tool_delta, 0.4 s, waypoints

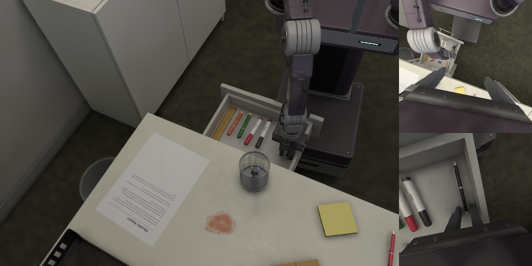R 188 1206 626, 0 100 -2, 86 -1 -51, 24. L 332 585 589, 0 100 0, 94 0 -33, 110. Camera 1219, -10 85 52, 99 11 0

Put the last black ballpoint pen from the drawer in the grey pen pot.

R500500500500500499482 L500500500
